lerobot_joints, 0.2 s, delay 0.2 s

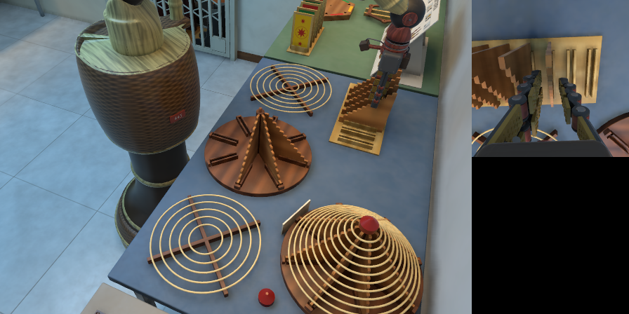R joints -38 50 19 59 0 53 14, 622 472 130, 0 0 -100, 41 -91 0, 24. Torso joints 289. Base. Camera 987 -455 825, -50 46 -73, 67 74 0
{"j1.pos": -38.4, "j2.pos": 49.7, "j3.pos": 18.5, "j4.pos": 58.8, "j5.pos": 0.3, "j6.pos": 52.6, "j7.pos": 14.1, "grip.pos": 18, "t1.pos": 288.5, "forward.pos": 0.0, "left.pos": 0.0, "turn_left.pos": 0.0}

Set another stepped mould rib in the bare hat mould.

{"j1.pos": -38.4, "j2.pos": 51.5, "j3.pos": 19.3, "j4.pos": 58.1, "j5.pos": 0.3, "j6.pos": 50.5, "j7.pos": 14.0, "grip.pos": 18, "t1.pos": 288.6, "forward.pos": 0.0, "left.pos": 0.0, "turn_left.pos": 0.0}
